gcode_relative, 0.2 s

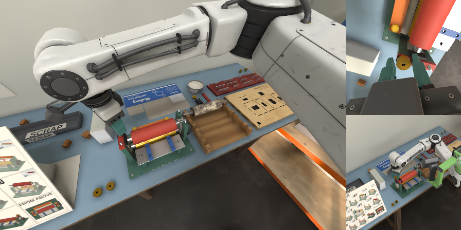R 780 236 160, 0 0 -100, -90 -43 0, 34. Base. Head -25 50. Camera 512 162 474, 58 -27 -76, -43 -91 0

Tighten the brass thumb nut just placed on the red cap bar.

G91 G1 X0.1 Y0.0 Z-0.5 A0.0 B0.1 C17.4 S34.0
